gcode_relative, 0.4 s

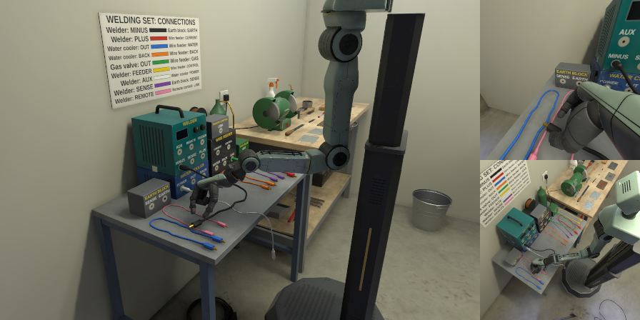R 457 340 857, 5 56 -83, 100 -8 0, 20, tips 20 29 149, 20 84 150, 8 53 90, -13 48 80. Base. Camera -163 1213 1480, 43 -83 -37, -89 -46 0

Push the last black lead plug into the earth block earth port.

G91 G1 X2.0 Y3.8 Z-9.8 A0.0 B0.0 C-10.3 S20.0
